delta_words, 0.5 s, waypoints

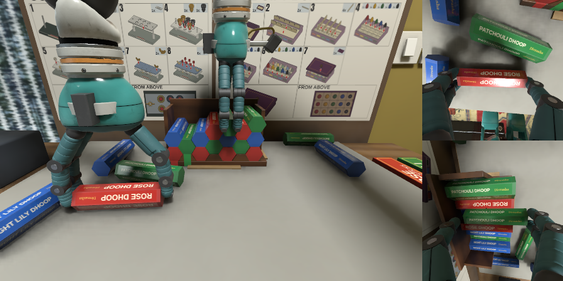R 34 73 373, 1 99 15, -1 15 -99, 117, tips 0 -67 146, 12 67 147, -12 67 147. L -126 153 218, 0 100 0, 100 0 6, 110, tips 0 63 146, 12 -64 147, -12 -64 148. Base. Head 0 21. Camera 195, 0 35 94, 100 0 0

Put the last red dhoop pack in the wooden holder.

R up 11 away 18 tipaway 8 open 1t500499500i500500500m500499500 L right 10 up 38 away 11 ccw 10 close 15t500491501i500510502m500509501 B500500500 E500499
